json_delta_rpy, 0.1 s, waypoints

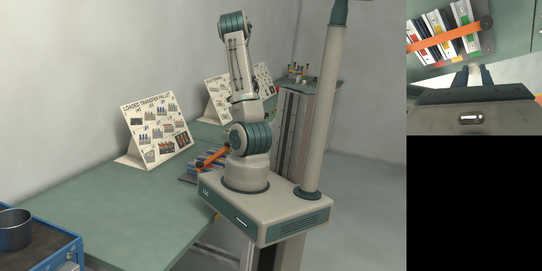R -189 -341 167, 1 1 -100, -94 -34 -1, 28. Base. Camera 806 856 691, -52 -79 -33, -85 53 7

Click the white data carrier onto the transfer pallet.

{"arm": {"position": {"x": -37.8, "y": -20.5, "z": -69.5}, "rotation": {"roll": -0.4, "pitch": 0.4, "yaw": 18.5}, "grip": 0.00}, "base": {"forward": -0.1, "left": -0.1, "turn_left": 0.0}}
